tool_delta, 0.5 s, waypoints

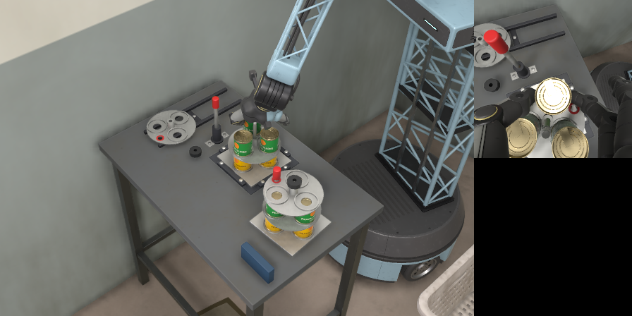R 44 1183 1297, -16 83 54, 96 0 29, 49, tips 0 -37 176, 30 94 176, 0 35 178, -30 96 176. Base. Camera 1324, 0 72 69, 100 0 0

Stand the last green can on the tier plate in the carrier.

R496498507500500500485t500514497i500500500m500478494r500500500 B500500500
